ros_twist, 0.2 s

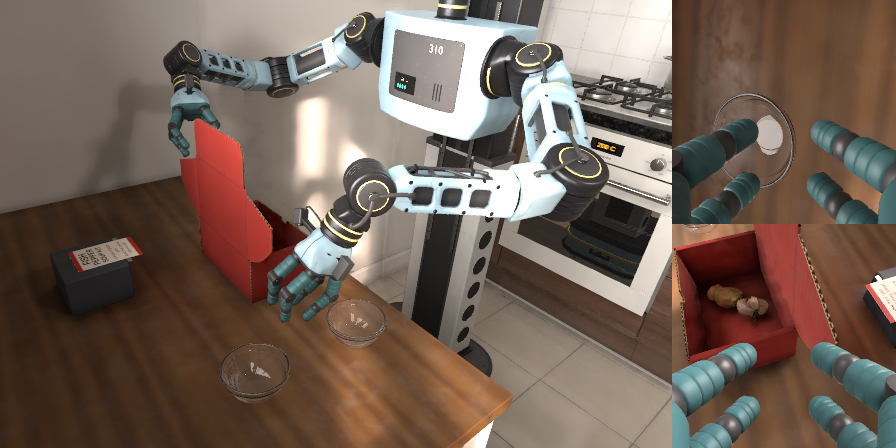R 536 -252 212, 22 69 -68, 95 -31 -1, 31, tips 19 -23 132, 19 24 131, -19 24 131, -19 -24 131. L 610 230 120, 42 -21 -88, -91 -5 -42, 30, tips 18 23 131, 19 -23 131, -19 -23 131, -19 23 131. Base. Camera 949 720 588, -57 -67 -48, -78 62 6

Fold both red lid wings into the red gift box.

right_twist: {linear: {x: 0.052, y: 0.001, z: -0.003}, angular: {x: 0.05, y: -0.01, z: 0.33}}
right_gripper: {position: 0.031}
right_thumb: {thumb_x: 0.000, thumb_y: 0.000, thumb_z: 0.000}
right_index: {index_x: 0.000, index_y: 0.000, index_z: 0.000}
right_middle: {middle_x: 0.000, middle_y: 0.000, middle_z: 0.000}
right_ring: {ring_x: 0.000, ring_y: 0.000, ring_z: 0.000}
left_twist: {linear: {x: -0.037, y: -0.032, z: 0.094}, angular: {x: -0.54, y: 0.34, z: -0.16}}
left_gripper: {position: 0.030}
left_thumb: {thumb_x: 0.000, thumb_y: 0.000, thumb_z: 0.000}
left_index: {index_x: 0.000, index_y: 0.000, index_z: 0.000}
left_middle: {middle_x: 0.000, middle_y: 0.000, middle_z: 0.000}
left_ring: {ring_x: 0.000, ring_y: 0.000, ring_z: 0.000}
cmd_vel: {linear: {x: 0.000, y: 0.000}, angular: {z: 0.00}}
